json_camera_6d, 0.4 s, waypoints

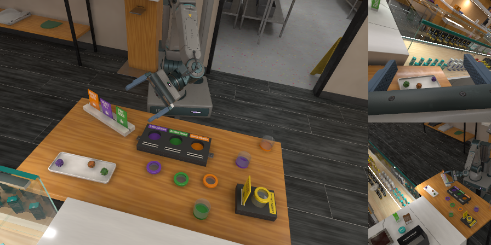R -135 -61 749, -73 53 -43, -57 -82 -5, 110. Camera 748, 10 -73 -68
{"arm": {"position": [-0.135, -0.061, 0.749], "rotation": [0.377, -0.204, -0.904, -0.566, -0.823, -0.051], "gripper": 0.110}}

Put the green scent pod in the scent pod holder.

{"arm": {"position": [-0.038, 0.066, 0.739], "rotation": [0.428, -0.049, -0.902, -0.694, -0.658, -0.293], "gripper": 0.110}}
